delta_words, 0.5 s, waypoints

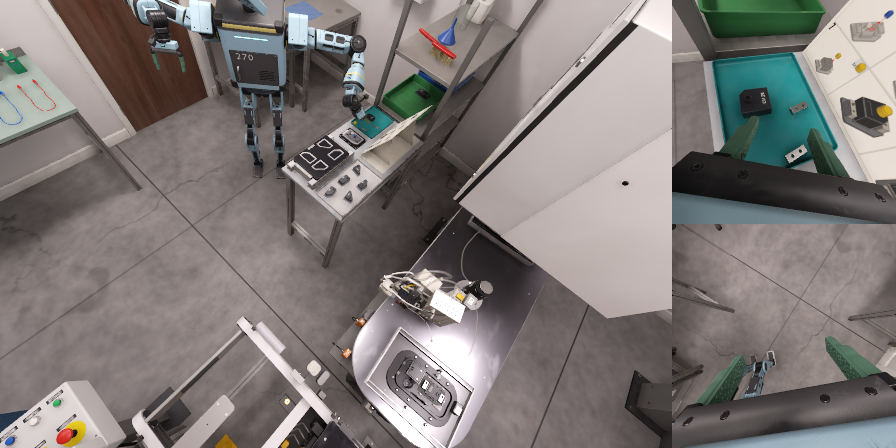R -711 1022 1365, 1 96 -28, -100 0 -4, 110. L 376 1260 1433, 67 71 21, 32 -1 -95, 68. Base. Camera 1337, 12 88 46, 99 -14 0

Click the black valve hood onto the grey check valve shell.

R right 0 L right 39 down 10 away 71 ccw 24 tipleft 1 B500500500
